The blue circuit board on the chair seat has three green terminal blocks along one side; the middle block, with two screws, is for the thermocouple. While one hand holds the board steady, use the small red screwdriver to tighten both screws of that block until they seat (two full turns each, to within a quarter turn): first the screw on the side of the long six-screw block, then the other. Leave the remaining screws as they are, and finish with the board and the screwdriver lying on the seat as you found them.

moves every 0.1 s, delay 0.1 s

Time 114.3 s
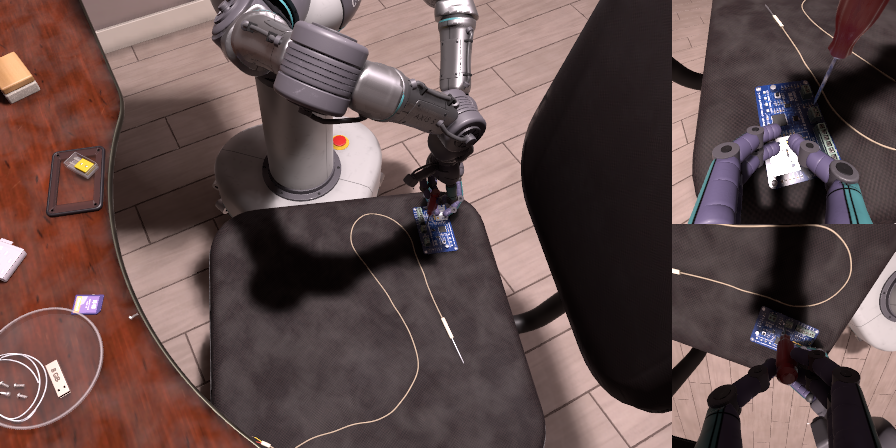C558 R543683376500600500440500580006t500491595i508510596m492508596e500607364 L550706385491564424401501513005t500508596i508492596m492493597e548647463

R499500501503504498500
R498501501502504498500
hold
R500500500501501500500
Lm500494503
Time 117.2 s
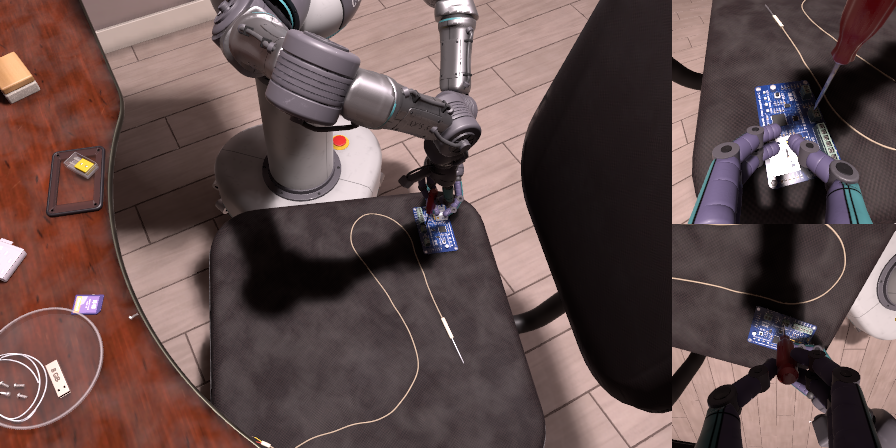C558 R543683376502600504445498584006t500492595i508510596m492508596e498608362 L550706385491564424401501513005t500508596i508492596m492492597e548647463

Ri500485493m500493497
Rt500512494m500494497
Ri500486493
hold
Rm500494498
R500501500
hold
R500501500
hold
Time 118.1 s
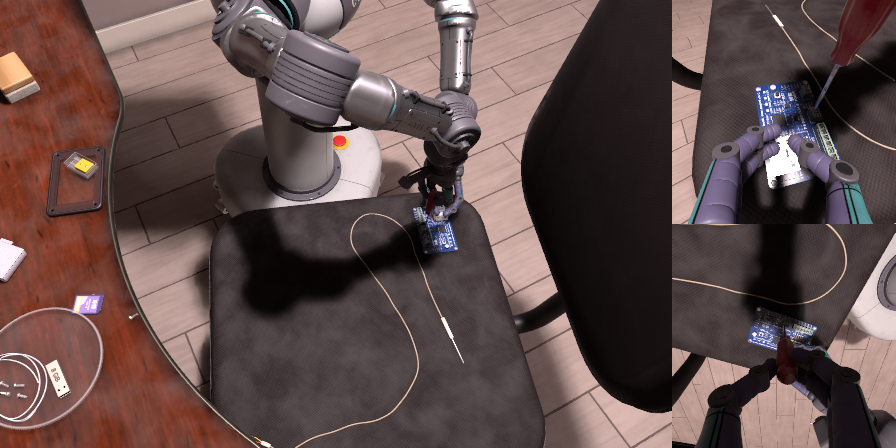C558 R543683376502600504445498584006t500492595i508510596m492508596e498608362 L550706385491564424401501513005t500508596i508492596m492492597e548647463

R500501500
R500502500
Ri500485493m500493497
R500501500t500514492i500484492m500492496 Lm500494503
Rt500517490i500482491m500490495
Rt500518490i500481491m500489495
R497501496504500498500t500518489i500480490m500488495
R495502493508499495500t500519488i500480489m500488494
R497502495506496496500t500518489
R500501498502492498500 Lm500494502
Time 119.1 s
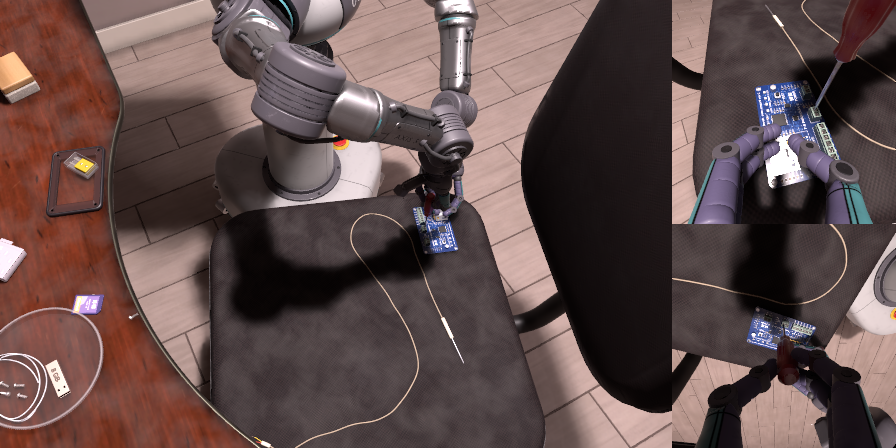C558 R541684375506599512443494582005t500492595i508510596m492508596e493611359 L550706385491564424401501513005t500508596i508492596m492493597e548647463

R501501500500490499500t500519489i500479489m500487494
R501501501499491500500
R502501504495495502500
R504501507491498505500
R506501509490499506500
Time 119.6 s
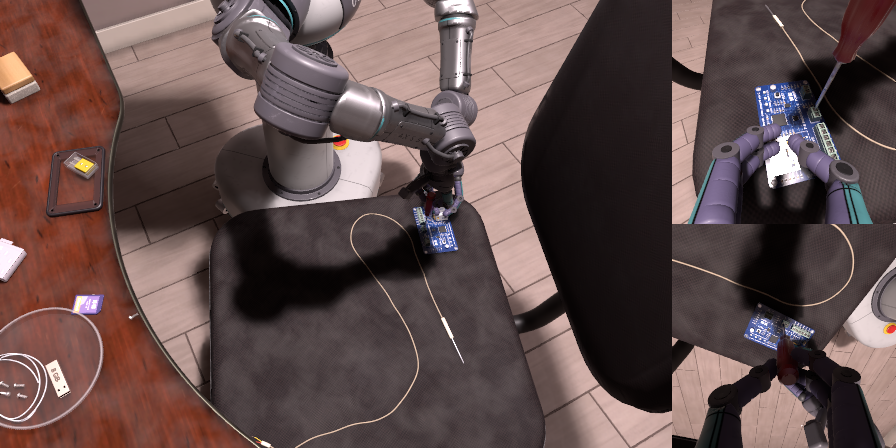C558 R542683376502600506434497575005t500492595i508510596m492507596e497609361 L550706385491564424401501513005t500508596i508492596m492493597e548647463

R506501509491501505500
R504502505494505503500
R501502502497508501500
R500501500499510500500
R500500500500511499500t500516491i500481490m500490495
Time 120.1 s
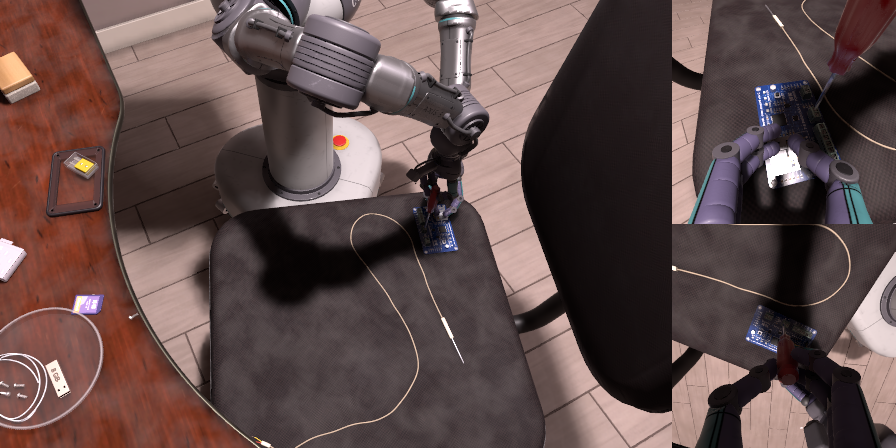C558 R544684378497600496442501581005t500492595i508510596m492507596e504606367 L550706385491564424401501513005t500508596i508492596m492493597e548647463

R499500500500510499500t500514492i500483491m500491496
R499500499500508499500t500512494i500485493m500494497
R498500496504501497500
R496500493507494496500i500484493m500493497
R497500494505494497500m500492497
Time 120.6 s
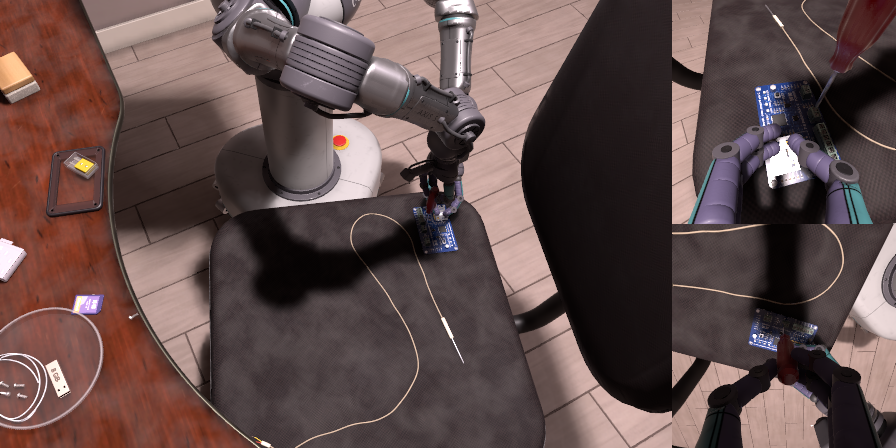C558 R543684377501600502447499585006t500492595i508510596m492508596e500607364 L550706385491564424401501513005t500508596i508492596m492492597e548647463

hold
hold
hold
R500501501501500500500
R501501501500501500500
R502501502498507501500e505500502
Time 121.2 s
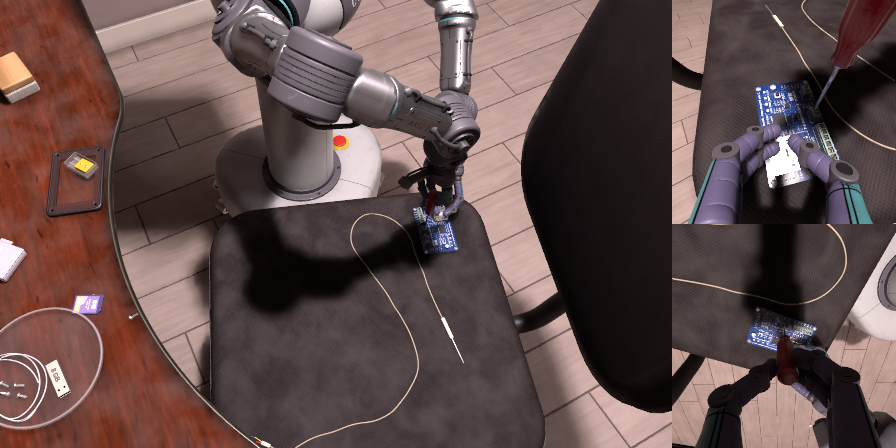C558 R543684377502600504446498584006t500492595i508510596m492508596e499608363 L550706385491564424401501513005t500508596i508492596m492492597e548647463

R502501503497515503500t500515492i500483492m500491496
R501501501498530502500t500517490i500481490m500489495
R501501499499544501500t500518490 Lm500494502
R500501498500550501500
R499501498500552500500t500517490
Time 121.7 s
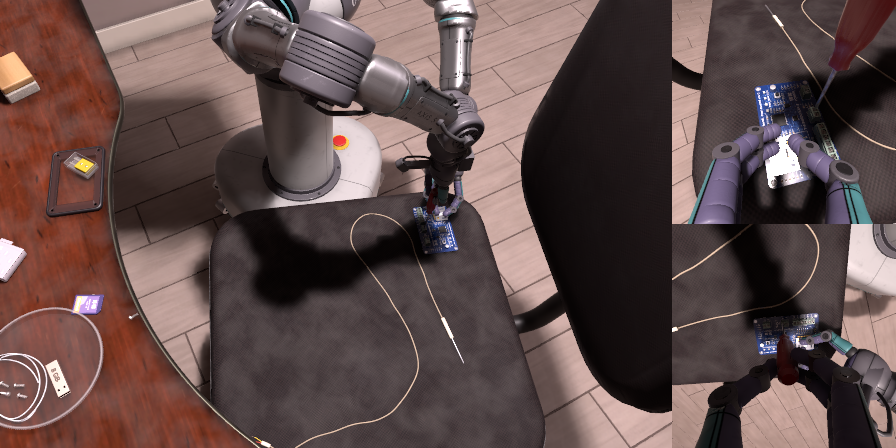C558 R543684377500600501505499600005t500492595i508510596m492508596e502604367 L550706385491564424401501513005t500508596i508492596m492492597e548647463

R499501498500552500500e504493508
R499501498500552500500
R498501498500552500500
R498501499500552501500
R498501500500552501500
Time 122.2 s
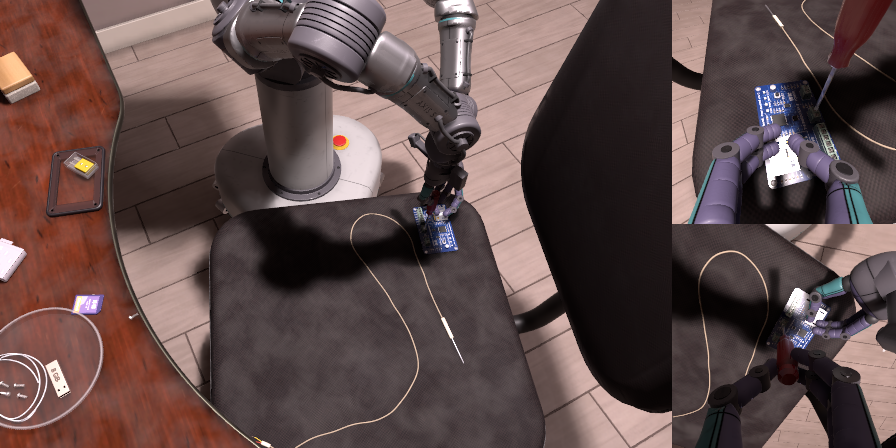C558 R542684376500600500586500551005t500492595i508510596m492508596e505599373 L550706385491564424401501513005t500508596i508492596m492492597e548647463

R497501500500551500500
R497501500500551500500
R498501501500552501500
R498501501500552501500e507496512
R498501501500551500500
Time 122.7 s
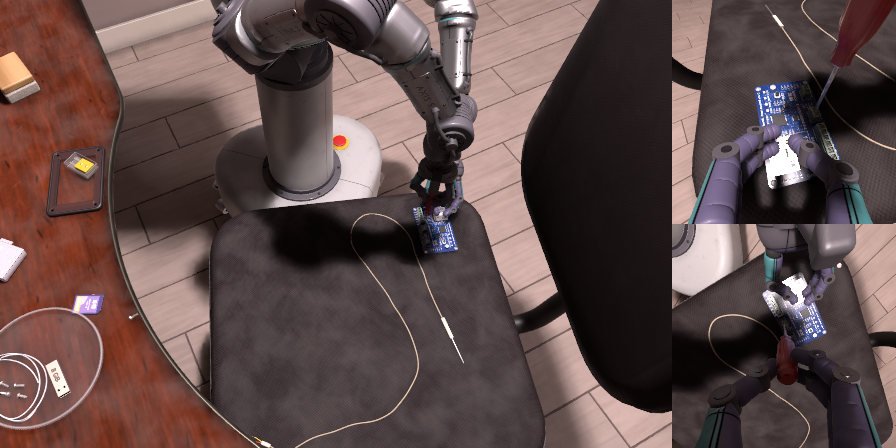C558 R541684376500600500590500457005t500492595i508510596m492508596e509596381 L550706385491564424401501513005t500508596i508492596m492492597e548647463

R499501502500551500500
R499501503501552500500
R499501502501552500500
R500501502500551501500
R500501503500551501500 Lm500495502
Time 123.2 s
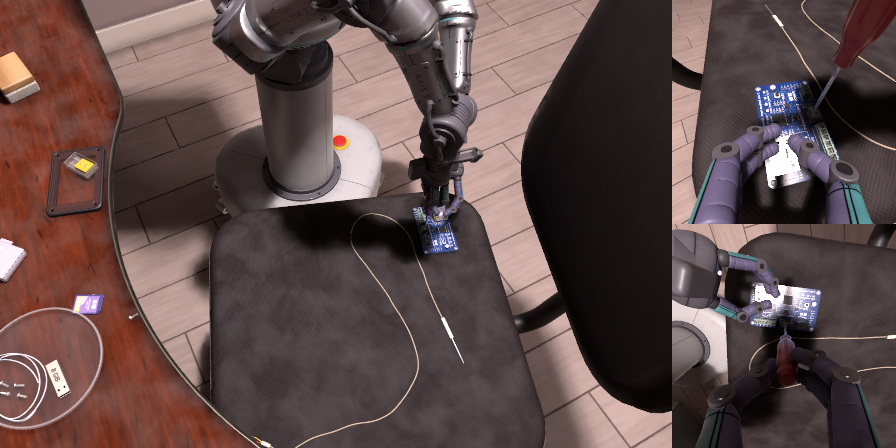C558 R541684377500600500515500401005t500492595i508510596m492508596e513594389 L550706385491564424401501513005t500508596i508492596m492492597e548647463

R500501503500551500500
R501501502500551500500
R502501501501552500500
R502501501501552500500
R502501502500551501500
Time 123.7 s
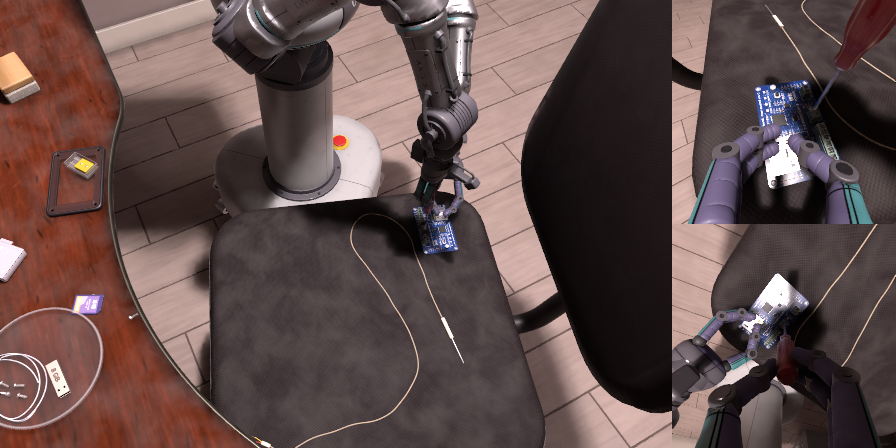C558 R541684378500600500426500433005t500492595i508510596m492508596e517595398 L550706385491564424401501513005t500508596i508492596m492492597e548647463

R502501501500551501500
R502501500501550500500e506504511
R502501500500541500500
R502501500500531500500
R502501500500526500500
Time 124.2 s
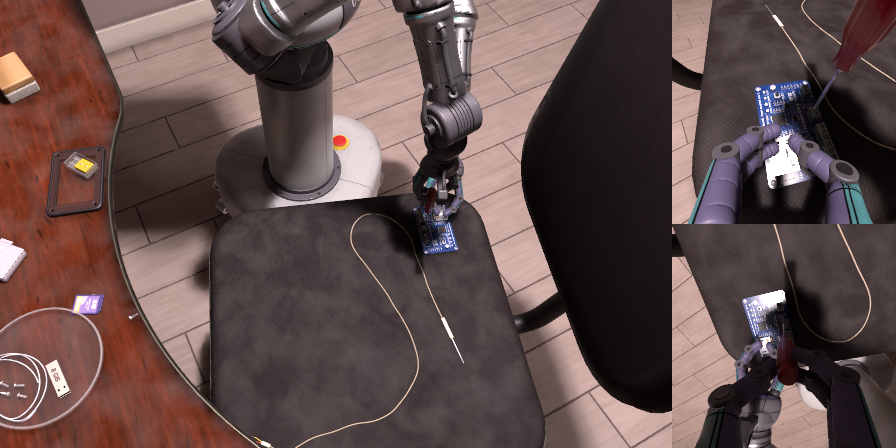C558 R542684378500600500400500508005t500492595i508510596m492508596e521597405 L550706385491564424401501513005t500508596i508492596m492492597e548647463

R501501499500526500500
R501501500500526500500
R501501500501524500500
R500501500501515500500
R500501500500505500500
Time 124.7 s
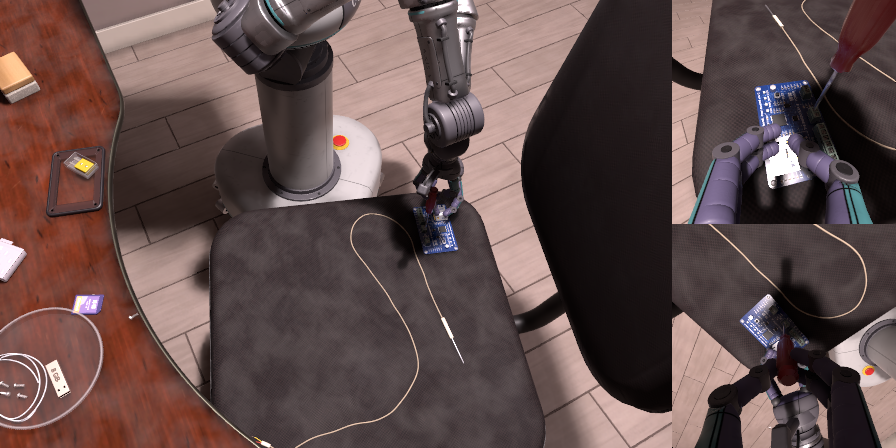C558 R543684378500600501413500549005t500492595i508510596m492508596e523599408 L550706385491564424401501513005t500508596i508492596m492492597e548647463

R500501500
hold
R500501500500500500500
R500501500500505500500 Lm500495503
R500501500500511500500
R500501499500513500500
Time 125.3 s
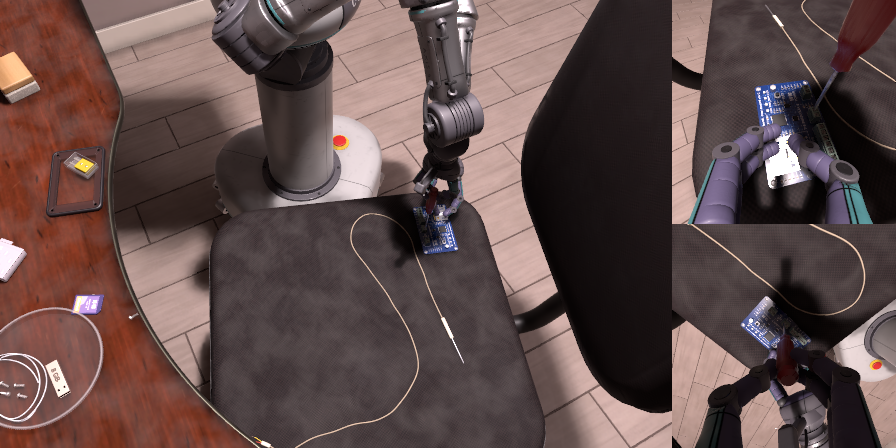C558 R543684378500600500418500557005t500492595i508510596m492508596e523599409 L550706385491564424401501513005t500508596i508492596m492493597e548647463

R500501499501512500500i500481490m500488494 Lm500495502
R500501500501508500500
hold
hold
R500501501500487500500
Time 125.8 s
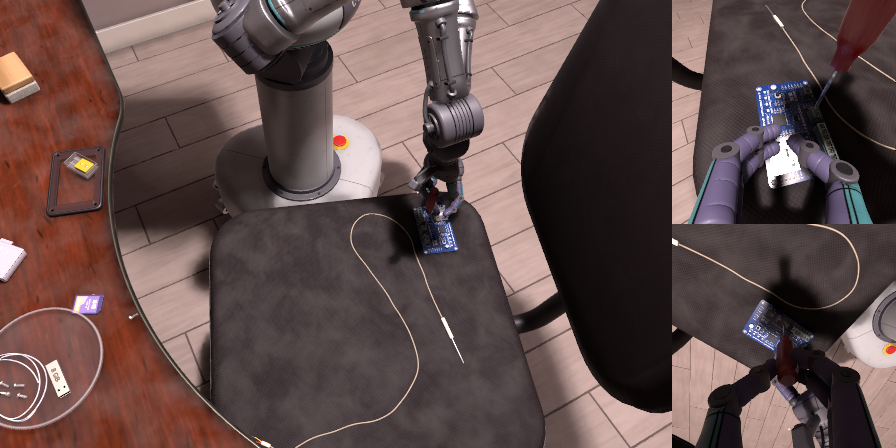C558 R543684378500600501425500567005t500492595i508510596m492508596e524600410 L550706385491564424401501513005t500508596i508492596m492493597e548647463

R500500501500477500500
R499498500500483500500t500518489m500487494
R499495500t500515491i500482491m500490495
R500493500t500512494i500485493m500493497
R500493500
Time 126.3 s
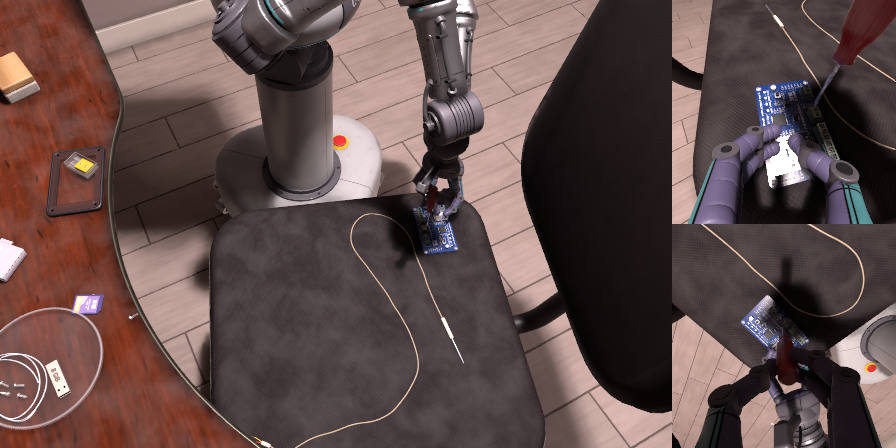C558 R543682378500600500412500548005t500492595i508510596m492508596e522598409 L550706385491564424401501513005t500508596i508492596m492493597e548647463

R500495500
Rm500492497
hold
hold
L500500500t500504500i500496500m500490501
R500498500 L500496501t500507500i500493500m500485501
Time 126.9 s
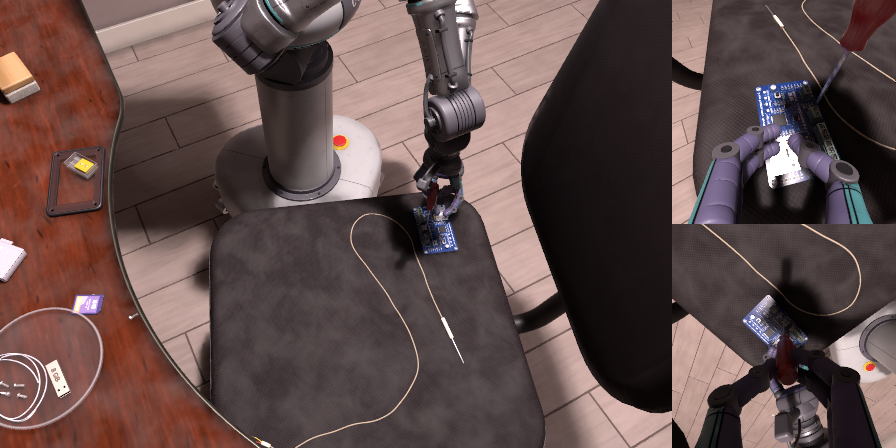C558 R543681378500600500412500548006t500492595i508510596m492508596e522597409 L550706385491564424401501513006t500509596i508492596m492491597e548647463

R501486501501499501500 L500489504t500510500i500490500m500481500
R501474503503497501500 L500482509t500509500i500490500m500491499
R503475507509490503500 L500477514496497499500m500499499
R506483510515484504500 L500474517491494498500
R508491513518480503500 L499471521490492497500
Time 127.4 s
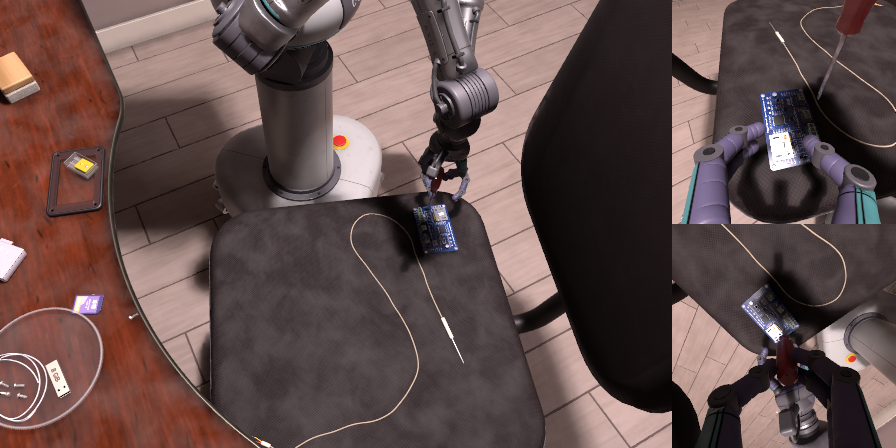C558 R544671381495599513407491535006t500492595i508510596m492508596e519594409 L550696391495559419400503509030t500520596i508480596m492478597e553635468

R508496515519478501500 L498467524490490497500t500501500m500502500
R508498515518478497500 L497467524492489496500
R508498515517479494500 L498469522494489494500
R508498515514481491500t500512494i500486493m500493497 L498473519497490494500
R508498515512484489500 L498476517499490495500
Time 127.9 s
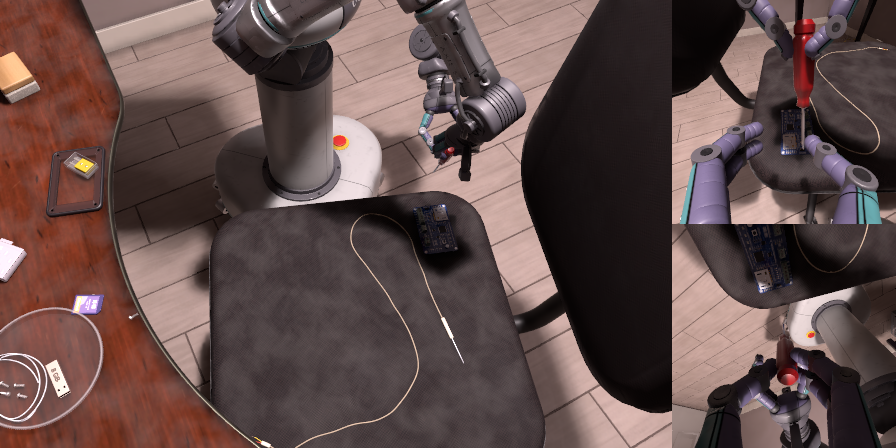C558 R549669390490591541401493492006t500492595i508510596m492508596e518595398 L549678403517548414402512488030t500521596i508480596m492480597e554616475

R506498513509487489500 L498480515500492495500
R505498511507489488500 L499483512500493495500
R505499510505492489500 L499487509500495496500
R504499509504494490500 L499491506501497497500
R503499507502496492500 L499495503501498498500
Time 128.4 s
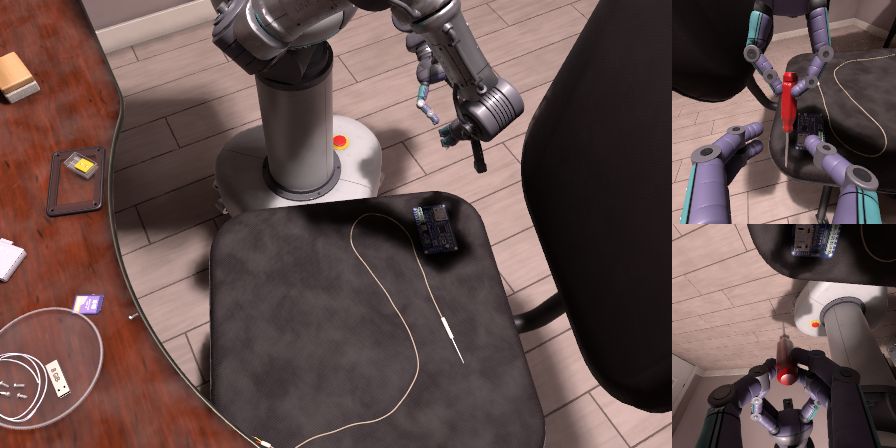C558 R552669396499586551405515473006t500492595i508510596m492508596e516594394 L549670409531546417405520476030t500521596i508480596m492480597e549606475

R502499505501498494500
R501499503501499497500
hold
hold
L503502493499500500500
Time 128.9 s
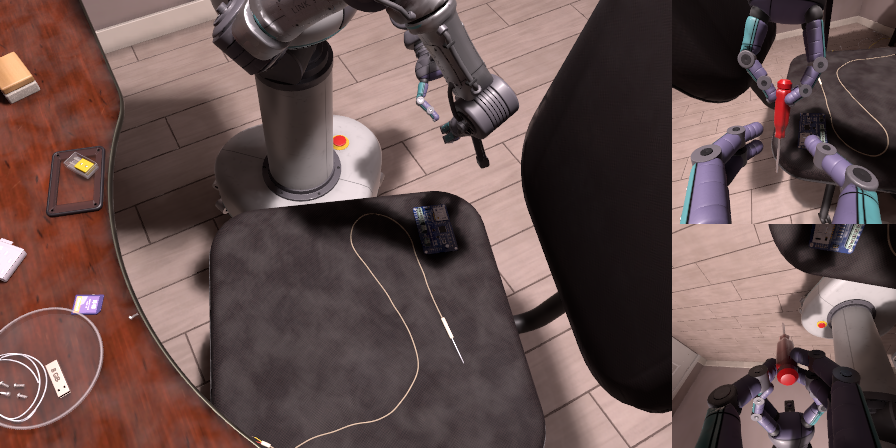C558 R552668398503585553407521471006t500492595i508510596m492508596e515594393 L549670409532546417405521476030t500521596i508480596m492480597e549605475

L506505486
L506506485
L505505487
L504504490
L503503493
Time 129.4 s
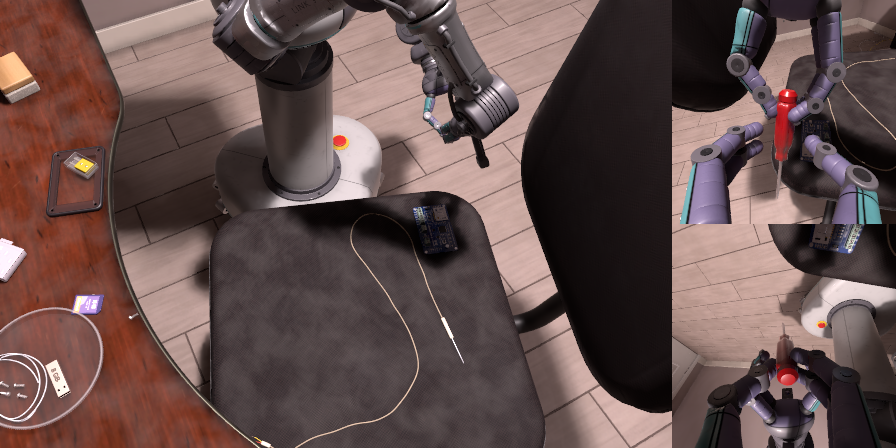C558 R552668398503585553407521471006t500492595i508510596m492508596e515594393 L552672402532546417405521476030t500521596i508480596m492480597e549609471

L501501496499500500500
L500500499
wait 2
Lt500498500i500501500m500502500
Lt500495500i500504500m500506500
hold
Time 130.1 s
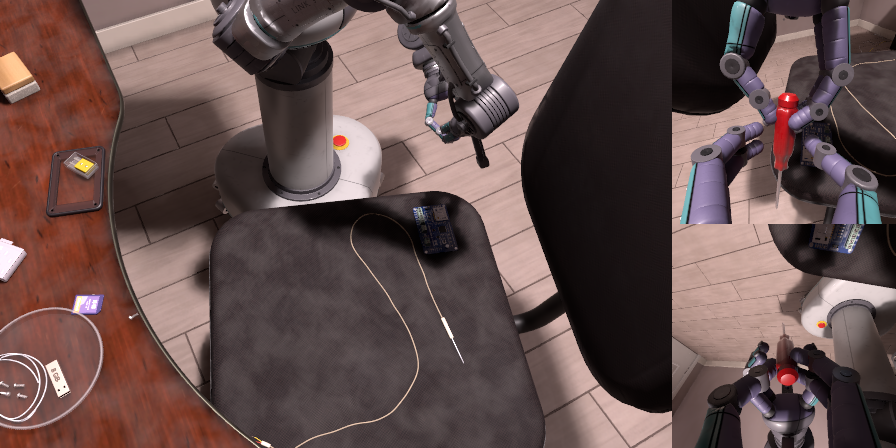C558 R552668398503585553407521471006t500492595i508510596m492508596e515594393 L552673401532545416405521475027t500519596i508481596m492482597e549610470

Lt500495500i500504500m500506500
Lt500495500i500504500m500506500
Lt500495500i500504500m500506499
Lt500495500i500504500m500506499
Lt500495500i500504500m500504500
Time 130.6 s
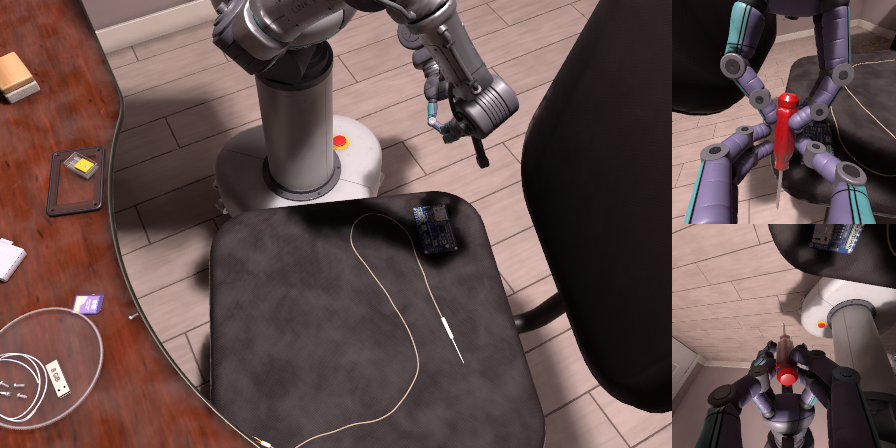C558 R552668398503585553407521471006t500492595i508510596m492508596e515594393 L552673401532545416405521475013t500512596i508487596m492489597e549610470

Lt500501500i500504500m500501500
Lt500501499i500504500
Li500505500m500501499
Li500505500
Lt500495499i500503499m500505499
Lt500490497i500506497m500508497
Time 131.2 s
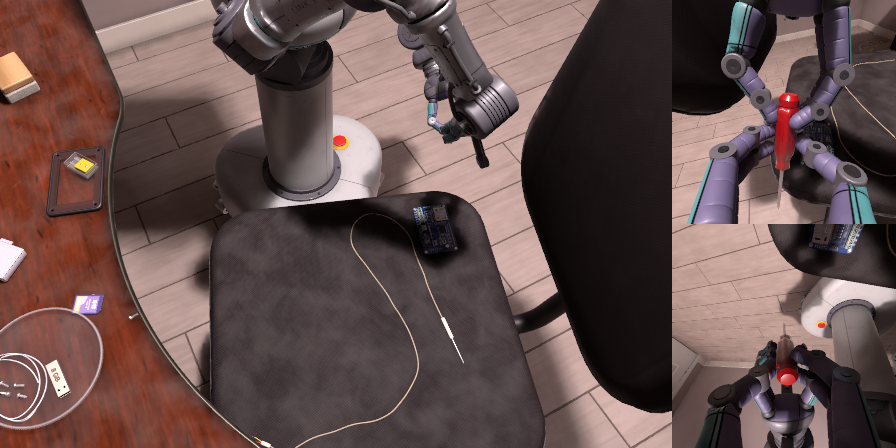C558 R552668397503585553407521471006t500492595i508510596m492508596e515594393 L552673401532545416405521475011t500513596i508490597m492490597e549610471

Lt500489496i500507496m500509497
Li500508497
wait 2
Rt500506497i500493497m500496498
Rt500499500i500499500m500499500
Ri500501500m500501500
hold
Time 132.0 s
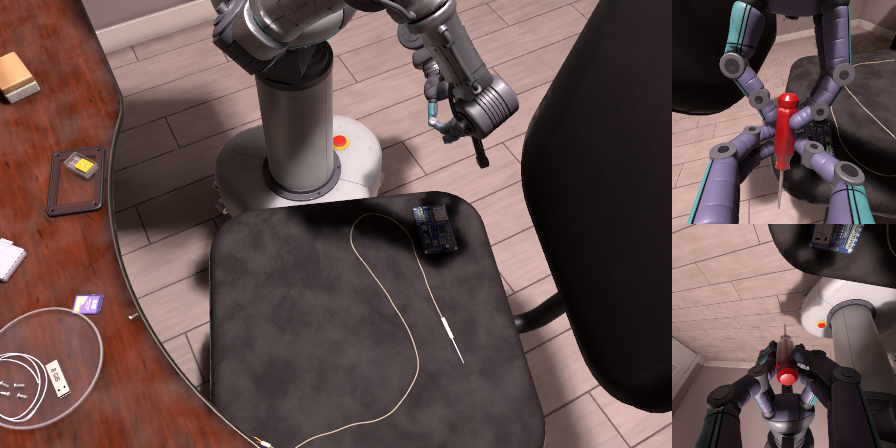C558 R552668398503585553407521471008t500490595i508511596m492508596e515594393 L552673401532545416405521475010t500511596i508490597m492490597e549610470

Rt500499500i500501500m500501500
Rm500502500
Rt500495500i500504500m500506500
Rt500489500i500509500m500512500
Ri500510500m500513500
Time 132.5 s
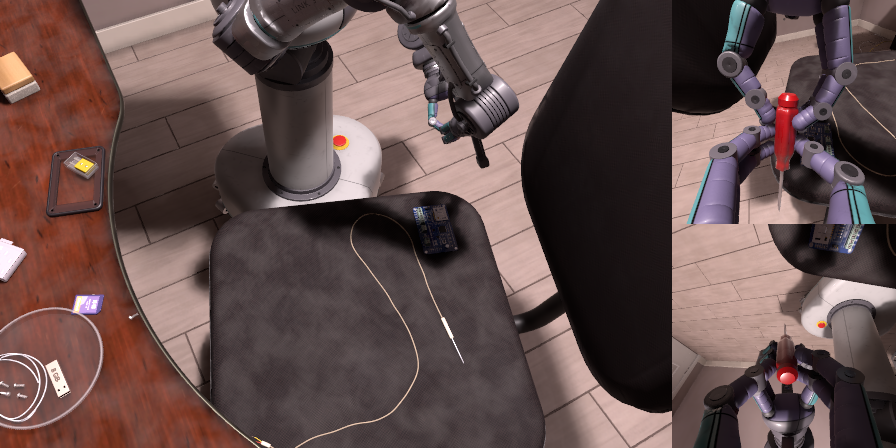C558 R552668398503585553407521471015t500487595i508515597m492512596e515594393 L552673401532545416405521475010t500511596i508490597m492490597e549610470

Ri500505500m500507500
Rt500498500i500501500m500502500
Ri500499500
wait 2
R500497498
R499493495
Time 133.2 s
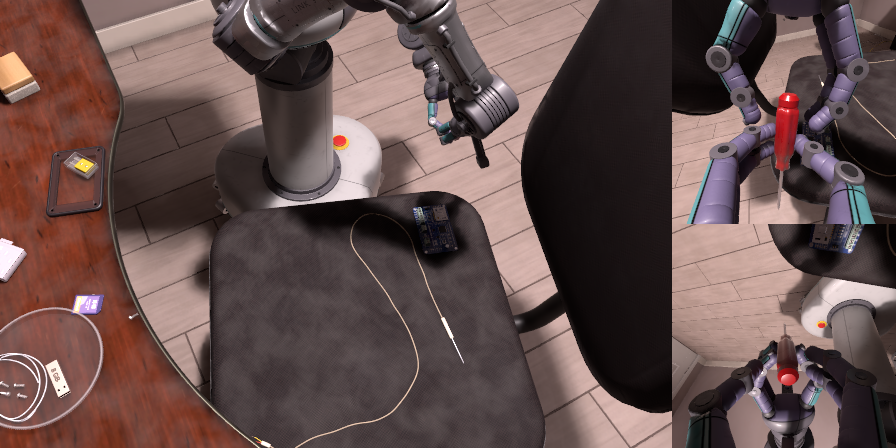C558 R552668397503585553407521471030t500479595i508521597m492521596e515594393 L552673401532545416405521475010t500511596i508490597m492490597e549610470

R499488493
R499484491
R498486490502497498500
R497493491507491495500
R496499493512486492500
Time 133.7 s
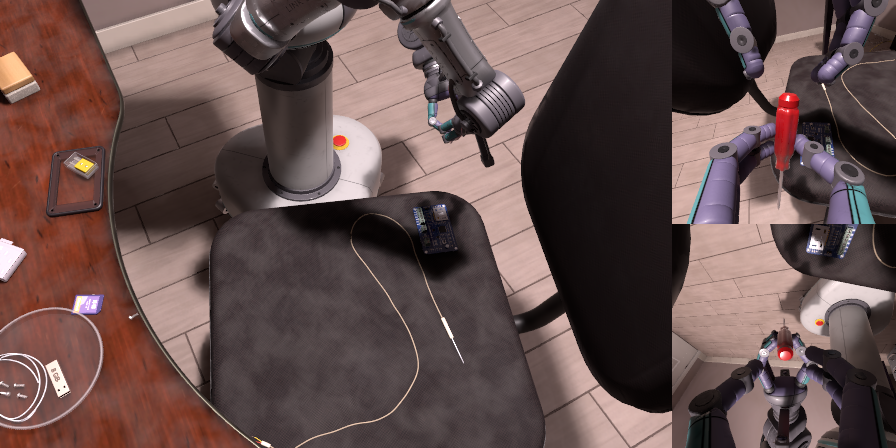C558 R552662393502582557409526467030t500479595i508521597m492521596e512592389 L552673401532545416405521475010t500511596i508490597m492490597e549610470

R495501494514484489500
R495502495516483486500 Li500507497m500509496
R495503496518483484500
R495504496518485482500
R496504496518487479500
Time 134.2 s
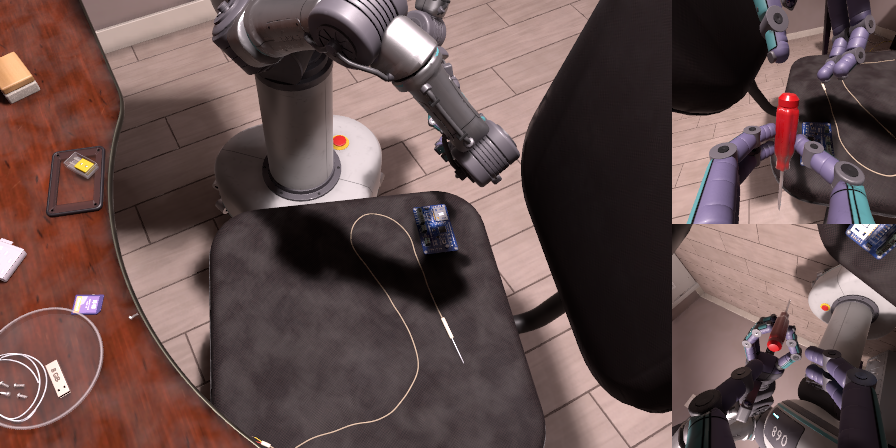C558 R549663390500560580434560455030t500479595i508521597m492521596e509602374 L552673401532545416405521475010t500512596i508490597m492491597e549610470

R496505496517489477500
R495505497517491477500
R496505498516494476500
R496506498515497474500
R496506498514499473500
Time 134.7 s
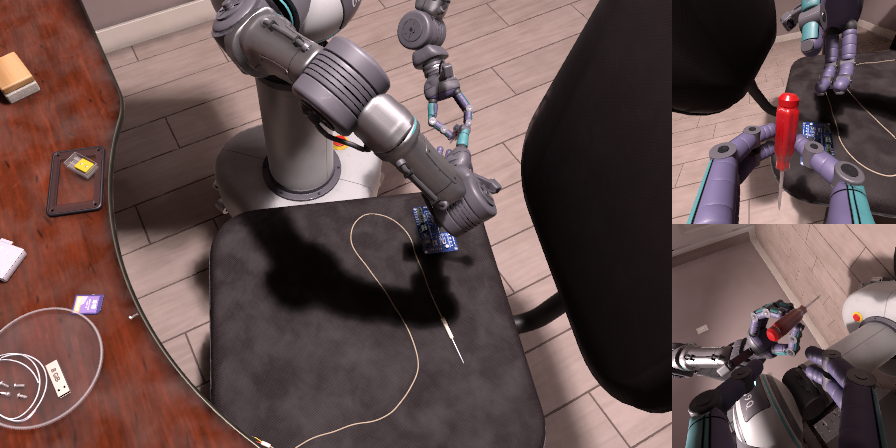C558 R547665389508530595476593473030t500479595i508521597m492521596e504616362 L552673401532545416405521475010t500512596i508490597m492491597e549610470

R496506499513501472500
R496506499512503472500
R496506499510506472500
R497506500508508472500
R497506500507510472500
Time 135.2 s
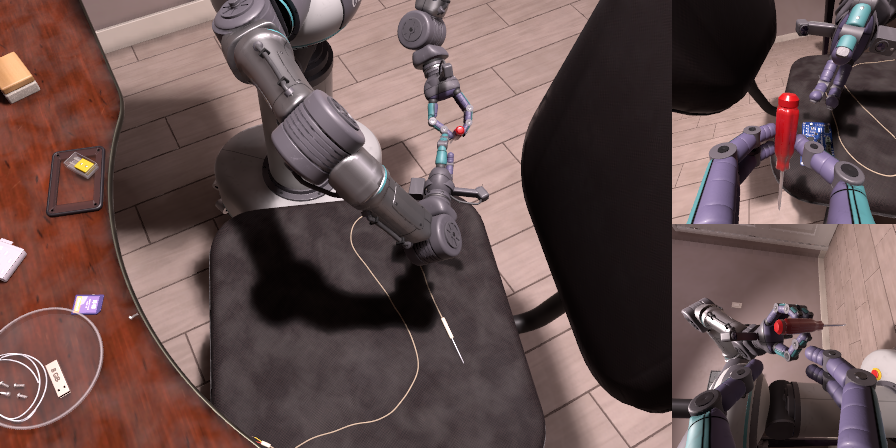C558 R545668388524500597527596494030t500479595i508521597m492521596e498628356 L552673401532545416405521475010t500512596i508490597m492491597e549610470

R497506500505512473500
R496506500503514474500
R496506500502516474500
R496507500500517474500 Lt500490496i500506498
R497506501498518476500
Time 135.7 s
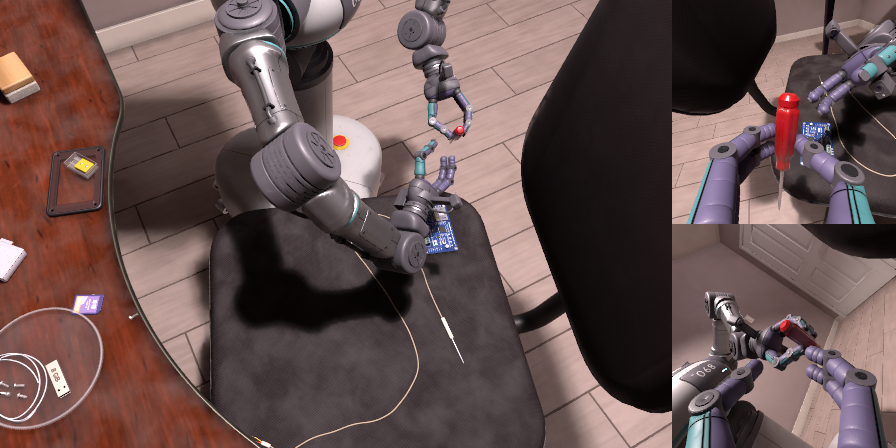C558 R544672388544477587568572485030t500479595i508521597m492521596e491638353 L552673401532545416405521475010t500512596i508490597m492491597e549610470

R497506501497519478500
R497506501496518480500
R498505501495517483500
R498504501495516485500
R498504501495514487500
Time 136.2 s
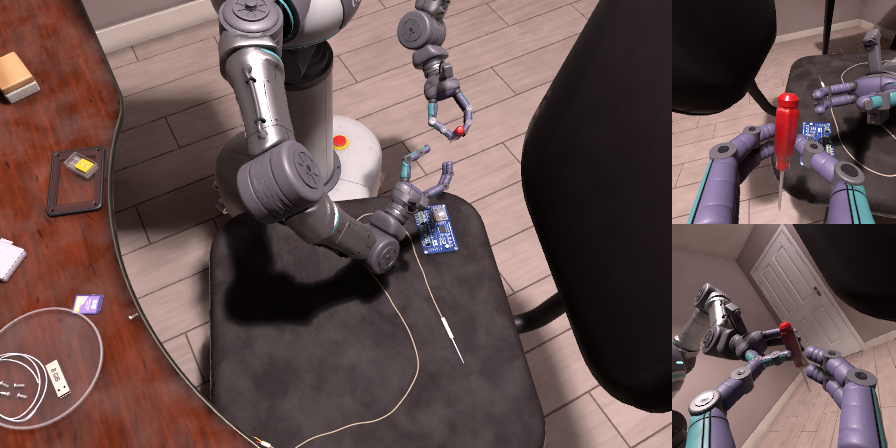C558 R542674388560463571579543456030t500479595i508521597m492521596e487644353 L552673401532545416405521475010t500511596i508490597m492490597e549610470

R499503501495512490500
R500501502496511492500
R503498504497508494500
R506496506498504497500
R505496506
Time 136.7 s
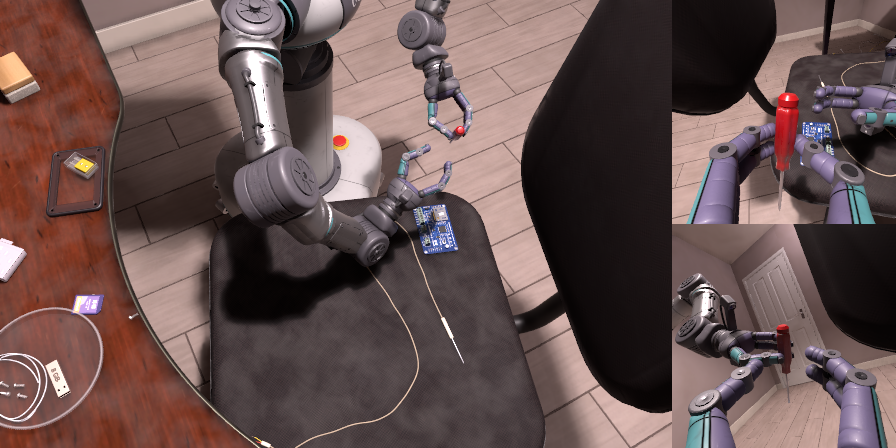C558 R544674389566459563575529440030t500479595i508521597m492521596e486645353 L552673401532545416405521475010t500511596i508490597m492490597e549610470

R503498503
hold
hold
hold
R506496506
R512492511
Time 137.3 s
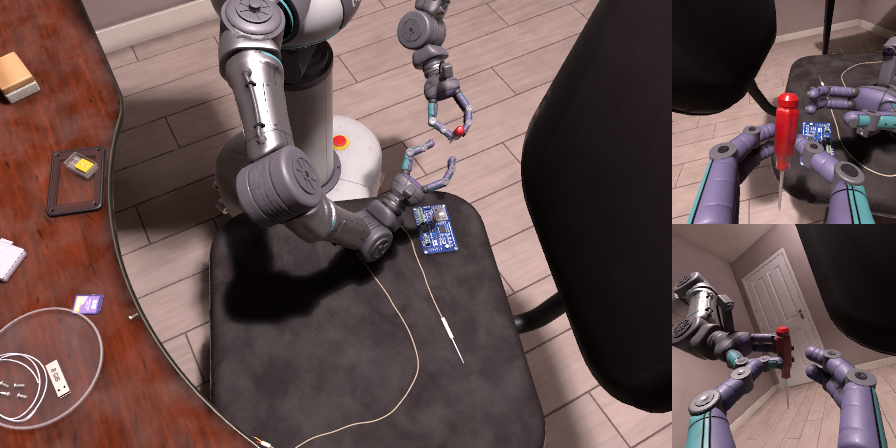C558 R545674390566459563575529440030t500479595i508521597m492521596e487645353 L552673401532545416405521475010t500511596i508490597m492490597e549610470

R512492512500500501500
R510493510
R508494508
R506496506
R503498503
